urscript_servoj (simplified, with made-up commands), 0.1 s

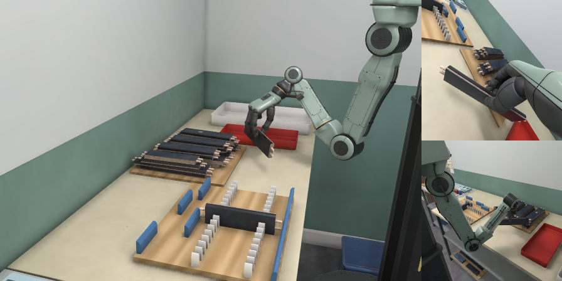R joints 34 7 130 36 -108 -42, 490 -126 950, 10 -2 -99, 88 46 8, 11, tips 20 40 148, 30 70 150, 8 70 150, -13 51 68. Torso joints 631. Base. Camera 416 1432 1443, 16 -93 -33, -98 -18 2
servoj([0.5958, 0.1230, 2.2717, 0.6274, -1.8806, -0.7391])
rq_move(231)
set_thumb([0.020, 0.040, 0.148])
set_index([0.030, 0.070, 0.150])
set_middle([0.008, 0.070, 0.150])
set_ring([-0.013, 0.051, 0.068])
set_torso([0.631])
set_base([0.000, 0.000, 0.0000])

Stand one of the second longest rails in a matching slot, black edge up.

servoj([0.4482, 0.1022, 2.3109, 0.6205, -1.8891, -0.7308])
rq_move(255)
set_thumb([0.021, 0.056, 0.143])
set_index([0.029, 0.061, 0.147])
set_middle([0.007, 0.062, 0.146])
set_base([0.000, 0.000, -0.0001])
